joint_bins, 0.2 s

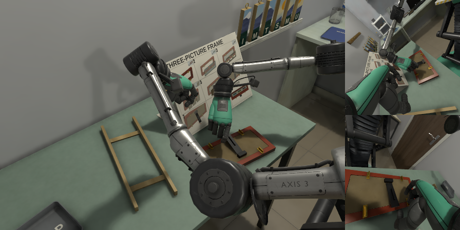R joints 58 19 -69 59 97 -80 -94, 464 -35 48, 0 1 -100, -56 83 1, 27, tips 16 17 107, 16 77 108, 7 43 74, -10 40 66, -22 39 60. L joints 59 28 -38 73 86 -97 -68, 522 134 233, 1 0 -100, 18 98 0, 22, tips 16 -21 106, 17 -72 108, 7 -43 74, -10 -40 66, -22 -39 59. Torso joints 341. Base. Camera 134 622 743, 49 -58 -64, -76 -65 0

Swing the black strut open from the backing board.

125 125 125 123 122 133 123 72 128 128 128 128 128 128 128 128 128 128 128 128 128 128 128 128 128 128 128 128 128 128 59 128 128 128 128 128 128 128 128 128 128 128 128 128 128 128 128 128 128 128
